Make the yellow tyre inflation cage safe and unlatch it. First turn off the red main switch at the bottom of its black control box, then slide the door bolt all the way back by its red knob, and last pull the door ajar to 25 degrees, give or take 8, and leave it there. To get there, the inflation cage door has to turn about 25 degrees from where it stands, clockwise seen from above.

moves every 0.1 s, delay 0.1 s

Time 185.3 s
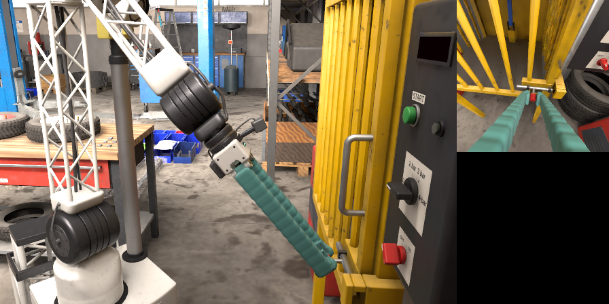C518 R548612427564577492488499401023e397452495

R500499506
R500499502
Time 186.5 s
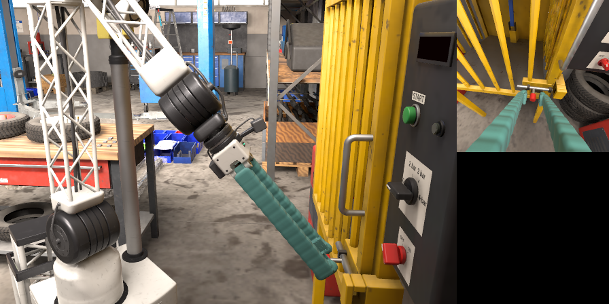C518 R548611427564577493490500401045e398452494

hold
hold
R501500504
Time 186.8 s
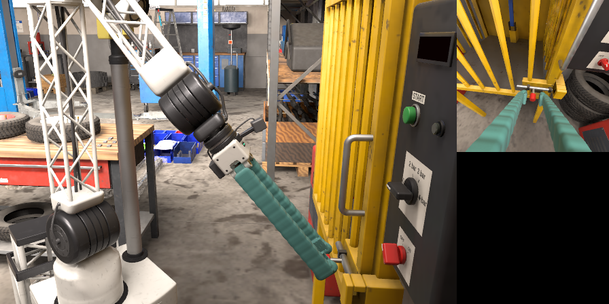C518 R548611427564577493490500401045e398452494

R502500504
R501500502
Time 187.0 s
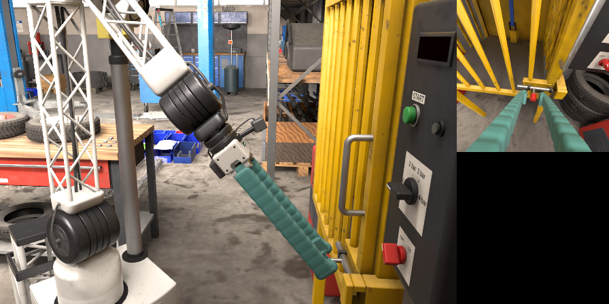C518 R548612428564577494490500401045e398452494

hold
hold
R497498500500501499493
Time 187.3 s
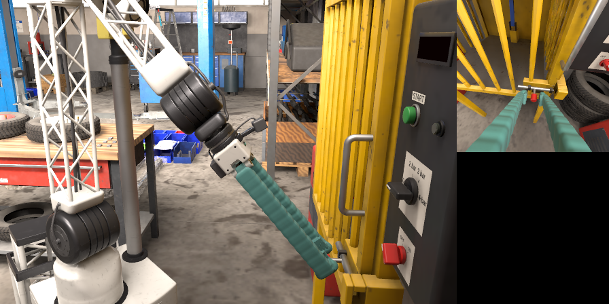C518 R548612428564577494490500401045e398452494

R493496500
R486491500500501499500
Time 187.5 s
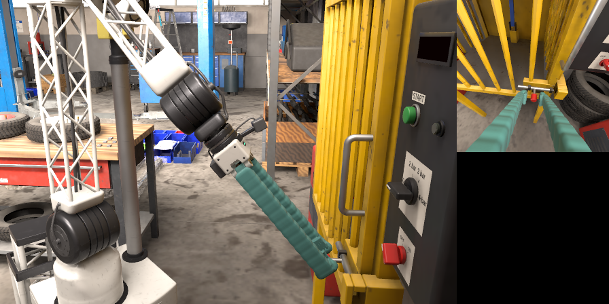C518 R548611428564577493489500401045e397452495

R481485498501502500500
R476473493502503500500
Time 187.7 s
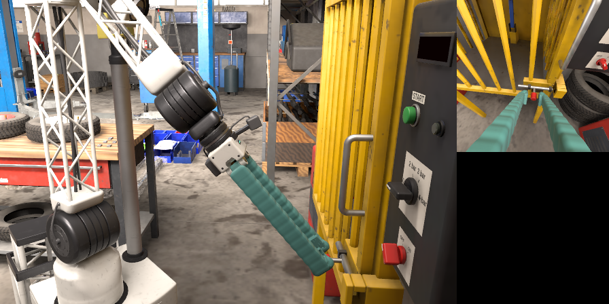C518 R545610428565576493489500401038e394452497

R475462488502503500500
R478454483501503500500
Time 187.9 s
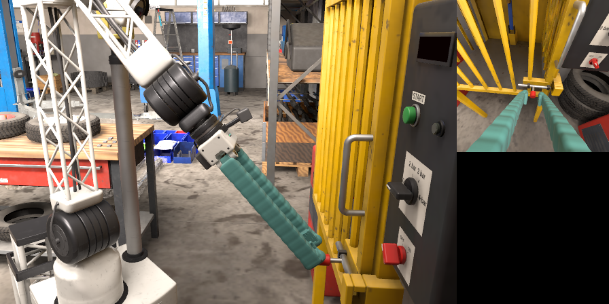C518 R540604427565576493487502401038e389452501

R485450481501502501500
R494449480500501503500
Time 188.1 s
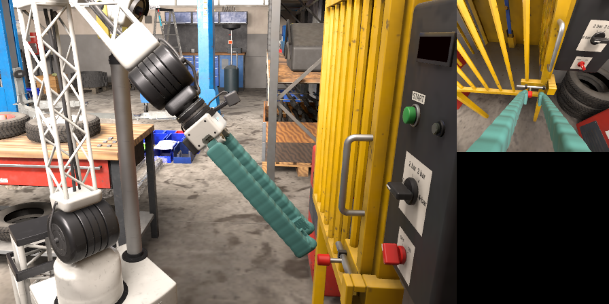C518 R535595424565575492485503401038e383453507

R502448480499501504500
R511448482499500505500
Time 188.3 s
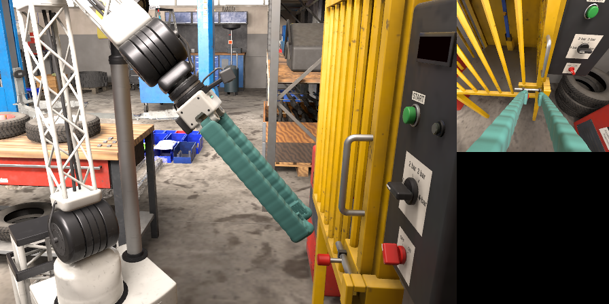C518 R533584420564577492484503401038e381453510

R519451484499498506500
R529461487499497508500
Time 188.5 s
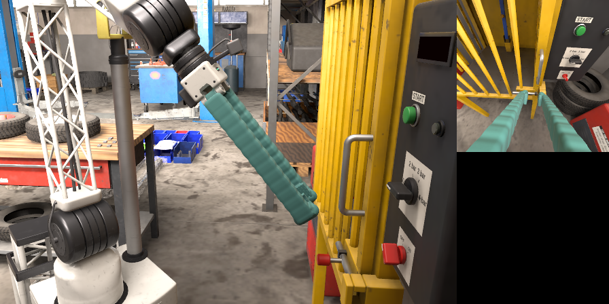C518 R535573416561579492484502401038e382453510

R533471491499497508500
R531485495500497505500
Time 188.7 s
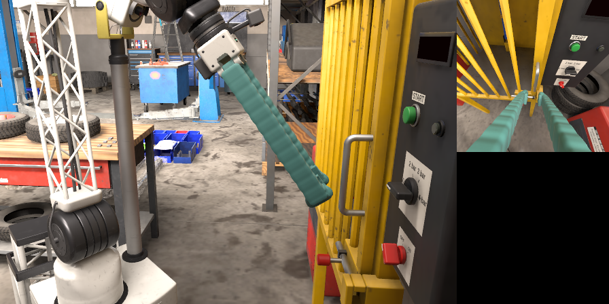C518 R540564413556583493486501401038e386452504

R523493498500497500462
R515498500
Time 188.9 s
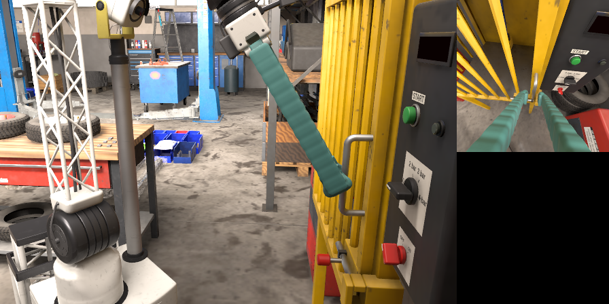C518 R546560412551586493488500401038e393452498

R509499501500499498500
R505500500
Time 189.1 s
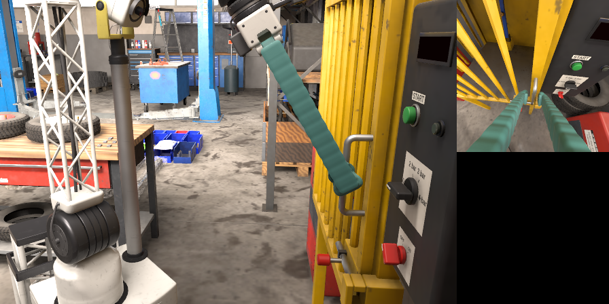C518 R550560411552585494489500401038e395452496

hold
hold
